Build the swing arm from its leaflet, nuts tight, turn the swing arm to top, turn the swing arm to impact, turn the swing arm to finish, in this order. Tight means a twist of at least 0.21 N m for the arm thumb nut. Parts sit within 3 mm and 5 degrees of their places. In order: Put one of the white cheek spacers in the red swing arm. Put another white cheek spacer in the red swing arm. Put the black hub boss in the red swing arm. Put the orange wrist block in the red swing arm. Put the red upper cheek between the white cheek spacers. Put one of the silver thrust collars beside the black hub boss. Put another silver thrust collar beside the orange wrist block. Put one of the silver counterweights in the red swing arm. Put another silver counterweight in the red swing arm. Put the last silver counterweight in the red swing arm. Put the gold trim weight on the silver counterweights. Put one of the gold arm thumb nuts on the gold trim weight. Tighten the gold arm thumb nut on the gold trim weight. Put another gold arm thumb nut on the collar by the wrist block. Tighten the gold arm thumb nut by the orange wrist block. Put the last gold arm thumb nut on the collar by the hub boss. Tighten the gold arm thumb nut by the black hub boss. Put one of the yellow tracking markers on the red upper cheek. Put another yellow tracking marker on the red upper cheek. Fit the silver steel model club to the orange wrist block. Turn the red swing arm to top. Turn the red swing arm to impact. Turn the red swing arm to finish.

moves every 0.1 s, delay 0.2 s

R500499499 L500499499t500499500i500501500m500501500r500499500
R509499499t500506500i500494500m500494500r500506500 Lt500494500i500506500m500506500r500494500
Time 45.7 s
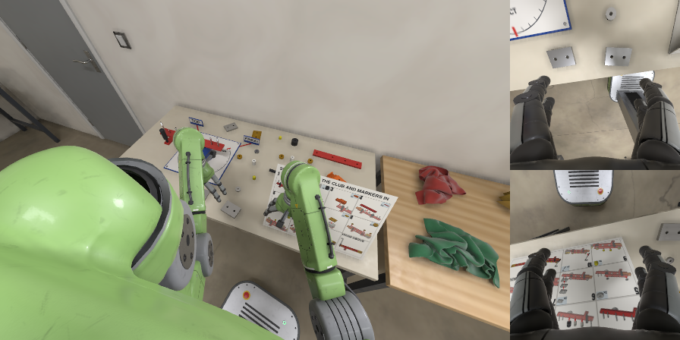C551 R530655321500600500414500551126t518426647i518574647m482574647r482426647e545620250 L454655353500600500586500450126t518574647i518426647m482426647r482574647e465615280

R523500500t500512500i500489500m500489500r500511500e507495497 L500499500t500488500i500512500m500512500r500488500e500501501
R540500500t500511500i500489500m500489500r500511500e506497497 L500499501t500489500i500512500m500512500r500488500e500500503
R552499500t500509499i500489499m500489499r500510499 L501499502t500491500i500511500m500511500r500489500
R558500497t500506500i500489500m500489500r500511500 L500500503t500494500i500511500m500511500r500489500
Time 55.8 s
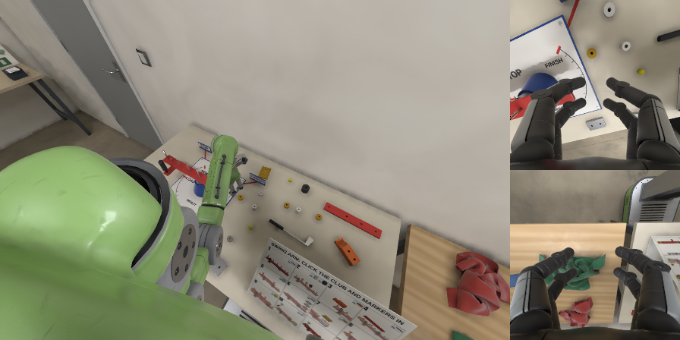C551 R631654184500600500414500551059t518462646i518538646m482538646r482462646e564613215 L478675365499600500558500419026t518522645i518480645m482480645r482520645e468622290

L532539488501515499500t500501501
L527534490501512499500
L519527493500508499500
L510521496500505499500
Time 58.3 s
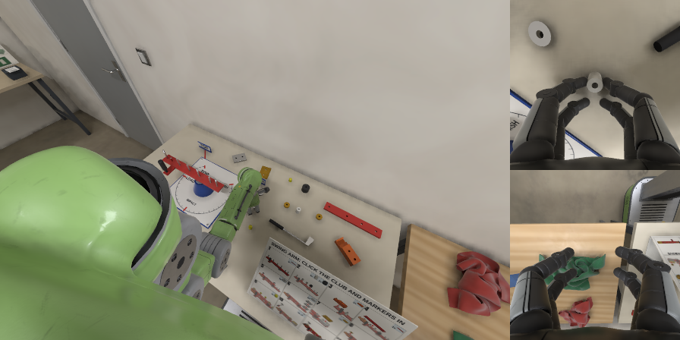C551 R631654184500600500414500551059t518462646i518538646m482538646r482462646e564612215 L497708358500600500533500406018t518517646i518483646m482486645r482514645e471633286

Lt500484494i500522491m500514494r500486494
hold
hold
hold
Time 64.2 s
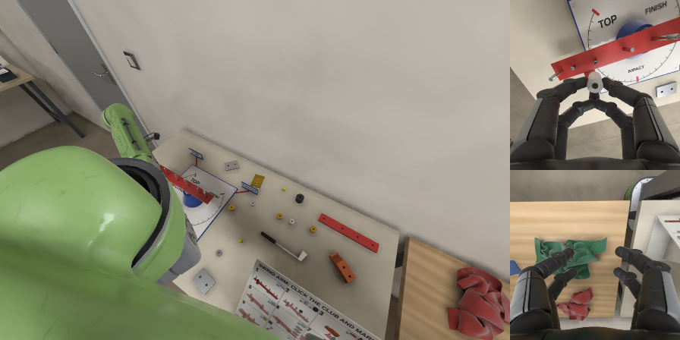C551 R631653184500600500414500551059t518462646i518538646m482538646r482462646e565611215 L386660385501600500563499422015t518515646i518484646m482494642r482506642e430602323

hold
hold
hold
L501499499
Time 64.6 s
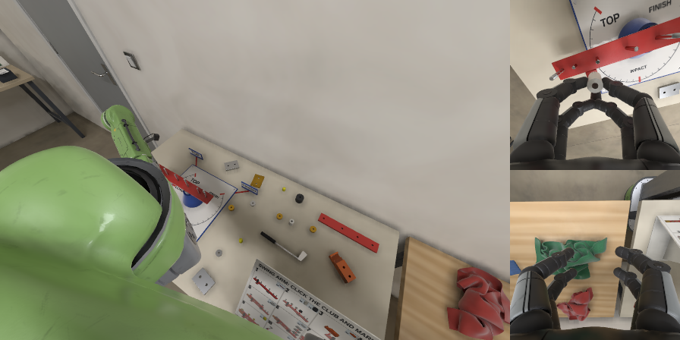C551 R631653184500600500414500551059t518462646i518538646m482538646r482462646e564611215 L385660385500600500563500422015t518515646i518484646m482494642r482506642e430603322

L502499499
hold
hold
hold
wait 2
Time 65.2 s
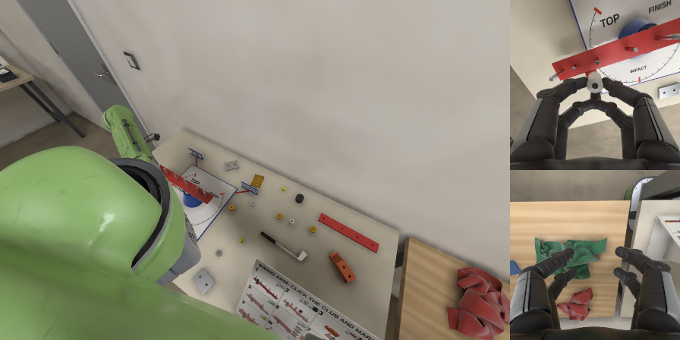C551 R631653184500600500414500551059t518462646i518538646m482538646r482462646e565611215 L386660385500600500563500422015t518515646i518484646m482494642r482506642e430603322

hold
L501499499
L503500500
L505501501
L506501502
L505501502
L505501501
L505502501
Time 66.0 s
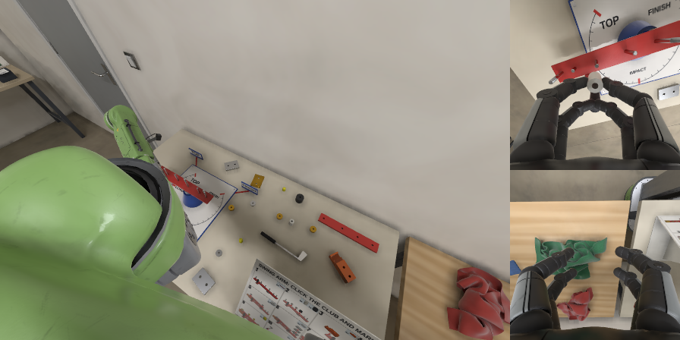C551 R631653184500600500414500551059t518462646i518538646m482538646r482462646e565611215 L388661387500600500563500422015t518515646i518484646m482494642r482506642e431603323

L505502501499500500500
L504502500
L504502500
L503504500
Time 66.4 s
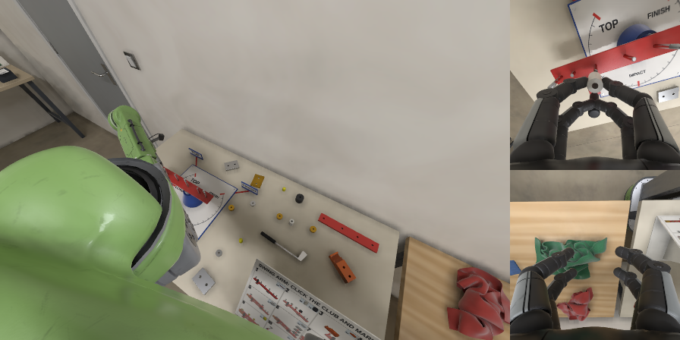C551 R631653184500600500414500551059t518462646i518538646m482538646r482462646e565611215 L389662387500600500563500422015t518515646i518484646m482494642r482506642e432604323

L502504500
L501505499
L500504499
L500505499
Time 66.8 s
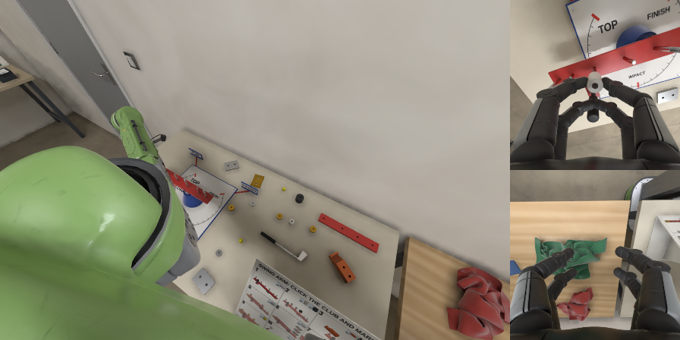C551 R631653184500600500414500551059t518462646i518538646m482538646r482462646e565611215 L390664388500600499563499422015t518515646i518484646m482494642r482506642e432604324

L500504499t500484493i499521491
L501505499
L500504499
L500505498
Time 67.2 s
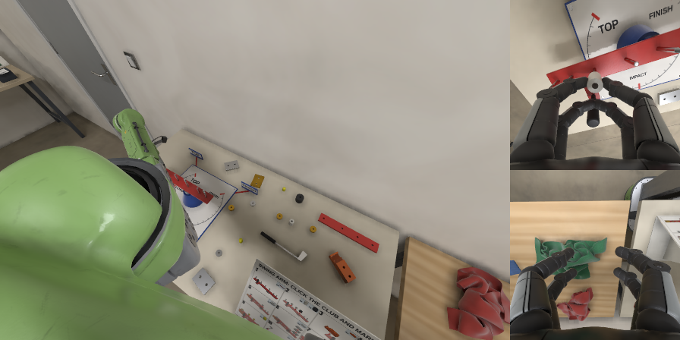C551 R631653184500600500414500551059t518462646i518538646m482538646r482462646e565611215 L390666388500600499563499422015t518515646i518484646m482494642r482506642e432605324

L500504498
L501505499
L500505499
L500505499
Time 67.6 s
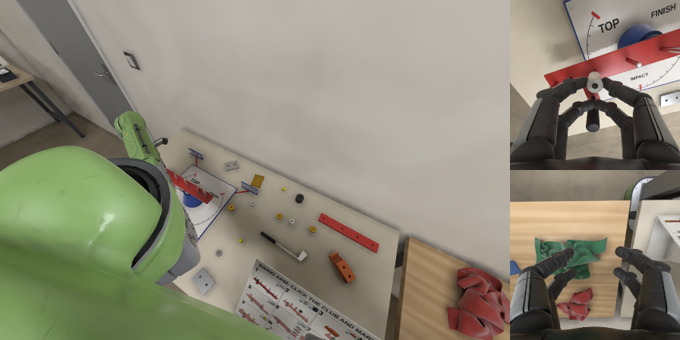C551 R631653184500600500414500551059t518462646i518538646m482538646r482462646e565611215 L390668388500600499563499422015t518515646i518484646m482494642r482506642e432606323

L500504499
L501504499
L501505498
L500505498
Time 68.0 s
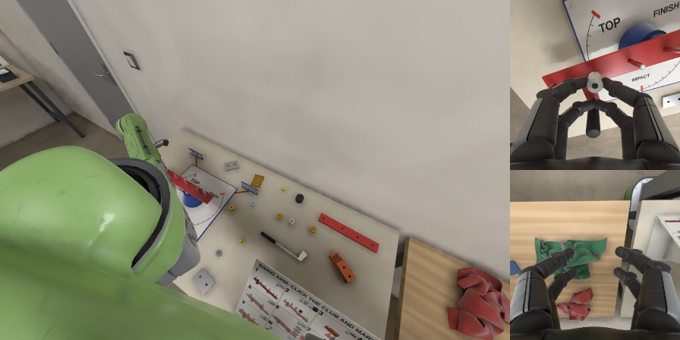C551 R631653184500600500414500551059t518462646i518538646m482538646r482462646e565611215 L390671388500600499563499422015t518515646i518484646m482494642r482506642e432607324

L500505499
L500504499
L501505499
L500505498
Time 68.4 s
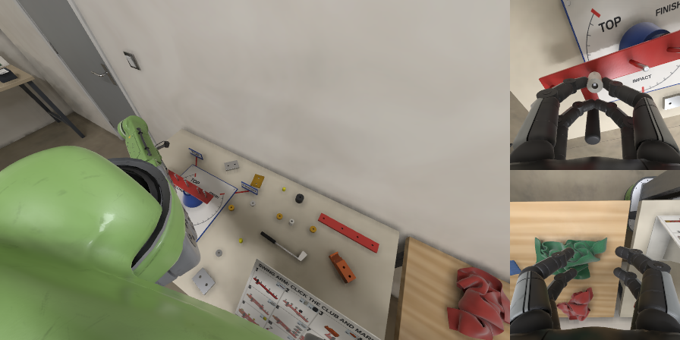C551 R631653184500600500414500551059t518462646i518538646m482538646r482462646e565611215 L390673388500600499563499422015t518515646i518484646m482494642r482506642e432607324

L500505499
L500504499
L501504499
L501505499
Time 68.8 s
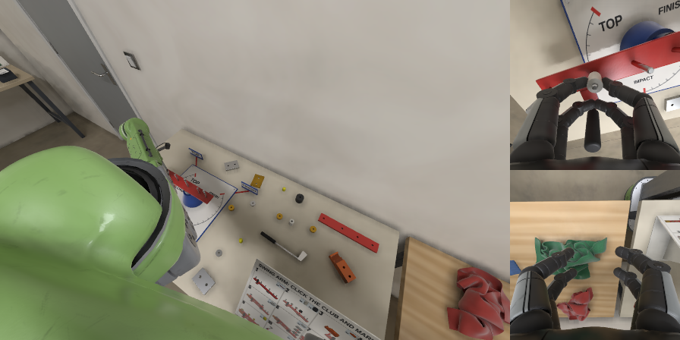C551 R631653184500600500414500551059t518462646i518538646m482538646r482462646e565611215 L390675388500600499563499422015t518515646i518484646m482494642r482506642e432608324

L500505499
L500505499
L500504499
L500503498
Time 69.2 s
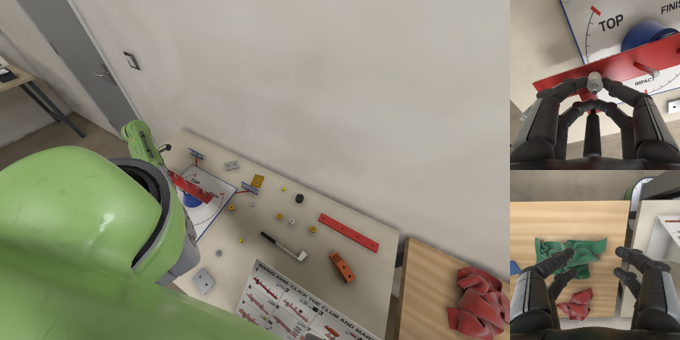C551 R631653184500600500414500551059t518462646i518538646m482538646r482462646e565611215 L391678388500600499563499422015t518515646i518484646m482494642r482506642e432608324

hold
hold
hold
Lt500492497i499511497m500505498r500495498
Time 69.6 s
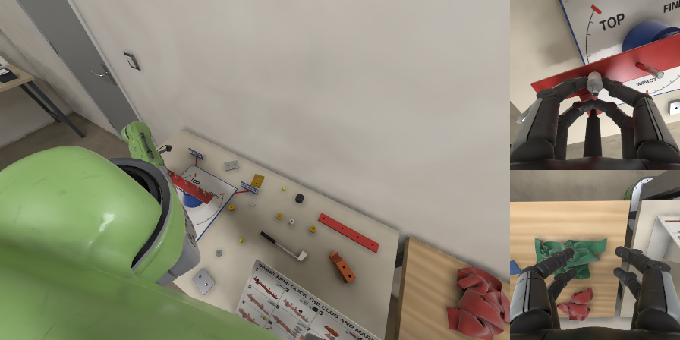C551 R631653184500600500414500551059t518462646i518538646m482538646r482462646e564611215 L390679388500600499563499422015t518515646i518484646m482494642r482506642e432609324

L501500499t500499500i500501500m500501500r500499500
Lt500501500i500499500m500499500r500501500
L501500499t500502500i500499500m500499500r500501500
L500499499t500502500i500499500m500498500r500502500
L500495499t500503500i500498500m500497500r500503500
L500484499t500508500i500491500m500488502r500512502
L503472498500501500500i500492500m500485503r500515503
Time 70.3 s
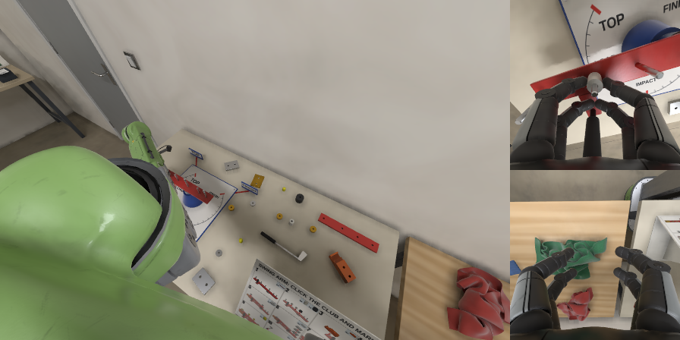C551 R631653184500600500414500551059t518462646i518538646m482538646r482462646e565611215 L390679388500600499563499422020t518518647i518481647m482492643r482508643e432609324

L517467495500504500500i500495500m500487503r500513503e511501493
L534470492500507499500t500502500m500492502r500508502e520509487
L547478489500510499500m500496501r500505501
L554486488500512500500m500497500
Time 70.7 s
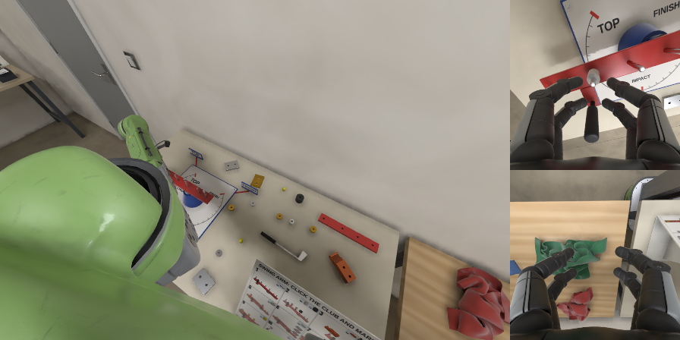C551 R631653184500600500414500551059t518462646i518538646m482538646r482462646e565611215 L395669387500600500560500420035t518525647i518474647m482478646r482522646e437610321

L557494486499513500500m500498500
L557498487499513499500
R500500499 L556502486499513499500
L556506486499513499500
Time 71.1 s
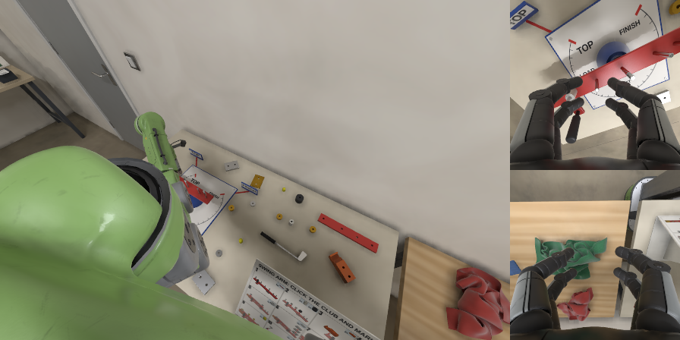C551 R631654184500600500414500551059t518462646i518538646m482538646r482462646e564611215 L413664383499600501548501412036t518526647i518474647m482475646r482525647e446614314

L556510486499513499500
L556512486499513499500
L555513485499513499500e519512480
L554514484500513499500e518512481
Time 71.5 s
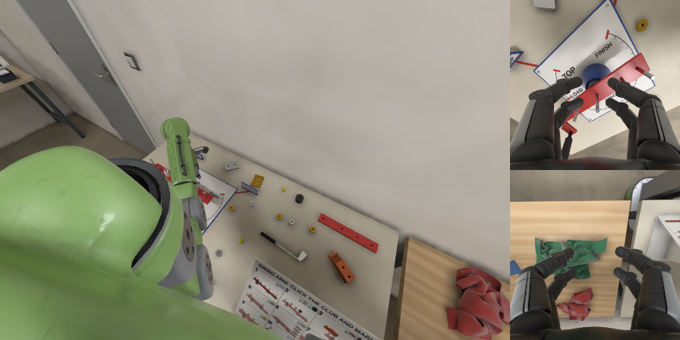C551 R631654184500600500414500551059t518462646i518538646m482538646r482462646e564611215 L436666378500600500531500405036t518526647i518474647m482474646r482526647e457618305

L554514484500513499500e516511481
L554514484500513499500
L554515484499513499500
L553515483499512499500
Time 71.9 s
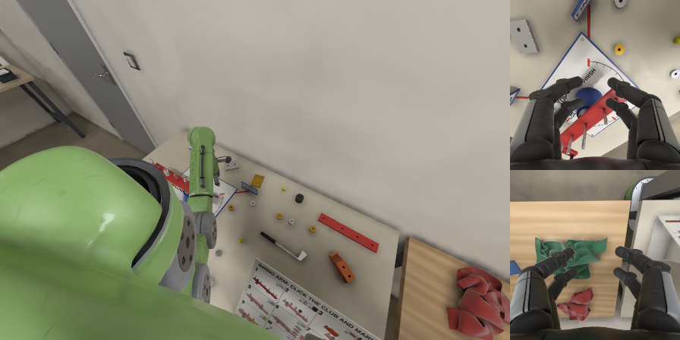C551 R631653184500600500414500550059t518462646i518538646m482538646r482462646e564611215 L459671373500600500514500401036t518526647i518474647m482474646r482526647e464622297

L553514483500512499500
L553514482500513499500
L553514481500513499500
L553514481500512499500
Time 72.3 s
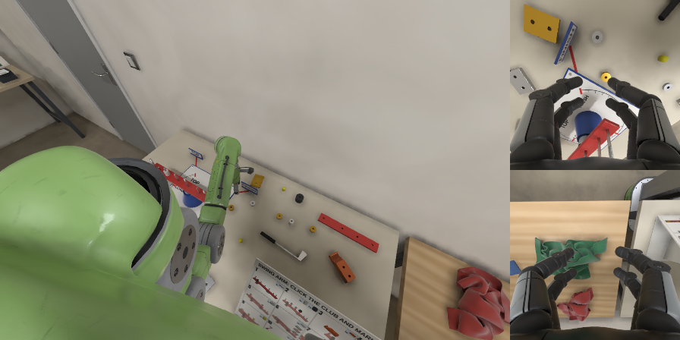C551 R631653184500600500414500551059t518462646i518538646m482538646r482462646e564611215 L483677365499600500494500400036t518526647i518474647m482474646r482526647e470625290

L552514481500512499500
L551514480500513499500
L551513479500513499500
L552513479500513499500
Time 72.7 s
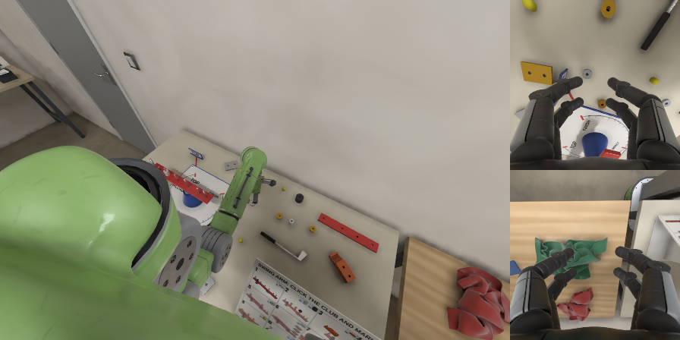C551 R631653184500600500414500551059t518462646i518538646m482538646r482462646e564611215 L503683359499600500478500402036t518526647i518474647m482474646r482526647e473626288

L551513478499512499500
L550513478499512499500
L545513478500511499500
L538512481500510499500
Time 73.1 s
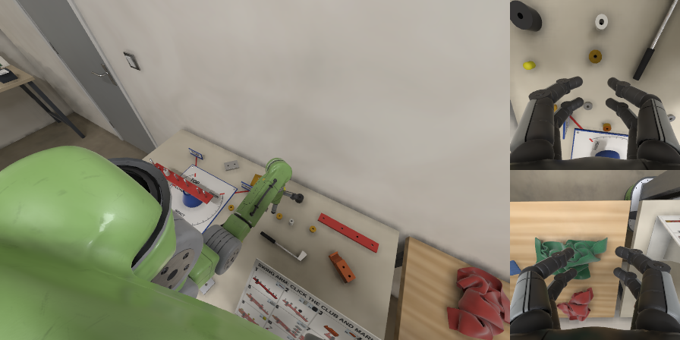C551 R631653184500600500414500551059t518462646i518538646m482538646r482462646e564611215 L527689349499600500459499409036t518526647i518474647m482474646r482526647e481627289

L526513486500507498500
L515513492500504498500
L505509496500502499500
hold
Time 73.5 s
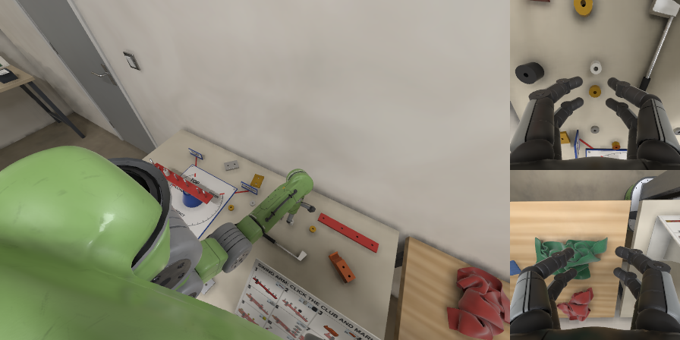C551 R631653184500600500414500551059t518462646i518538646m482538646r482462646e564611215 L540694343499600500449500414036t518526647i518474647m482474646r482526647e485627290

hold
hold
hold
L498500500
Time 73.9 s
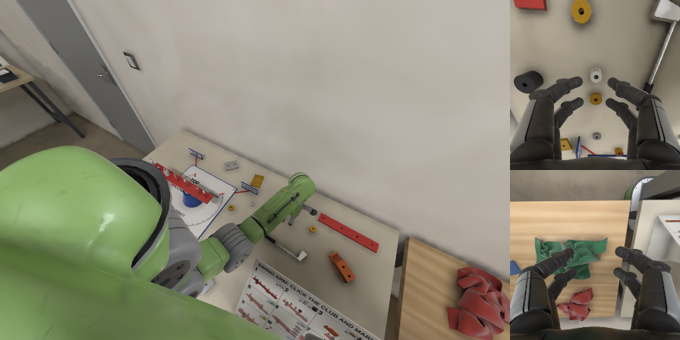C551 R631653184500600500414500551059t518462646i518538646m482538646r482462646e564611215 L542696342500600500447500415036t518526647i518474647m482474646r482526647e486628290

L497500500
hold
hold
L499499500
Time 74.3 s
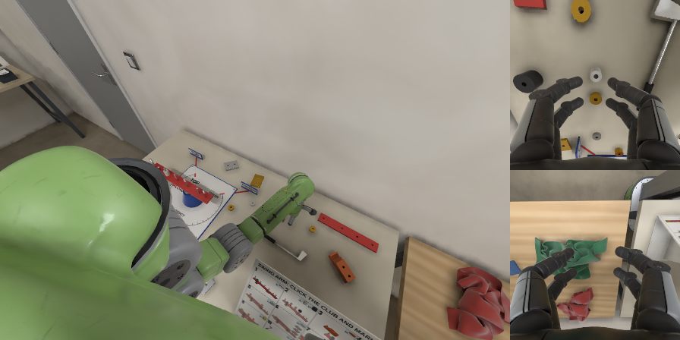C551 R631653184500600500414500551059t518462646i518538646m482538646r482462646e564611215 L541696342500600500447500415036t518526647i518474647m482474646r482526647e485628290

hold
L498504500e500494501
Re499497500 L497513500500499500500e500498501
L496519500
L496522499
L497518499
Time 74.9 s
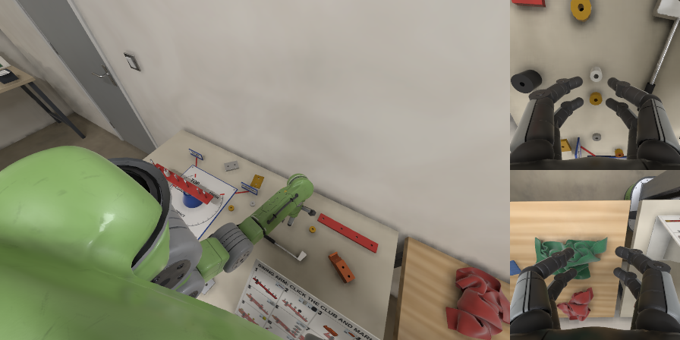C551 R631654184500600500414500551059t518462646i518538646m482538646r482462646e564611215 L541700343500600500448500415036t518526647i518474647m482474646r482526647e485628290

L498514499
L499508500
hold
hold
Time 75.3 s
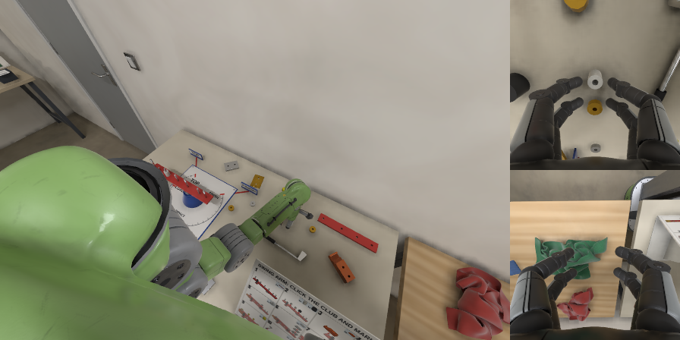C551 R631654184500600500414500551059t518462646i518538646m482538646r482462646e564611215 L540707342500600500448500415036t518526647i518474647m482474646r482526647e486630290

hold
Lt500494500i500506500m500505500r500495500
Lt500489500i500511500m500511500r500489500
Lt500489500i500512500m500512500r500488500
